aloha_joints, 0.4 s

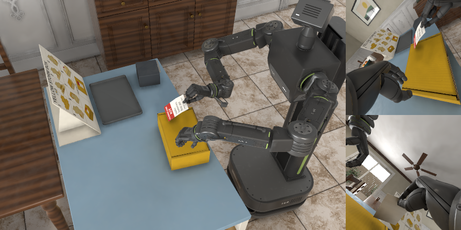R joints 63 27 -85 116 -34 -79 88, 567 6 992, 88 12 -46, 45 6 89, 0, tips 13 35 104, 14 43 105, 5 38 53, -8 35 47, -18 35 43. L joints 104 48 -104 79 115 -54 -26, 615 217 977, 0 0 -100, -64 77 0, 24, tips 13 -21 105, 18 -57 105, 4 -57 106, -10 -58 102, -23 -60 92. Torso joints 649. Base. Camera 865 989 2046, -16 -65 -74, -97 25 -1
[1.814, 0.836, -1.809, 1.376, 2.003, -0.949, -0.448, 0.30, 0.013, -0.021, 0.105, 0.018, -0.057, 0.105, 0.004, -0.057, 0.106, -0.010, -0.058, 0.102, -0.023, -0.060, 0.092, 1.101, 0.468, -1.483, 2.026, -0.596, -1.385, 1.537, 0.00, 0.013, 0.035, 0.104, 0.014, 0.043, 0.105, 0.005, 0.038, 0.053, -0.008, 0.035, 0.047, -0.018, 0.035, 0.043, 0.649, 0.000, 0.000, 0.000]

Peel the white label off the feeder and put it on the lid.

[1.815, 0.834, -1.808, 1.373, 2.005, -0.951, -0.449, 0.30, 0.013, -0.020, 0.105, 0.018, -0.057, 0.105, 0.004, -0.057, 0.106, -0.010, -0.059, 0.102, -0.023, -0.060, 0.092, 0.896, 0.139, -1.307, 1.755, -0.768, -1.281, 1.380, 0.00, 0.014, 0.043, 0.101, 0.015, 0.035, 0.102, 0.005, 0.038, 0.053, -0.009, 0.034, 0.048, -0.018, 0.035, 0.043, 0.649, 0.000, 0.000, 0.000]
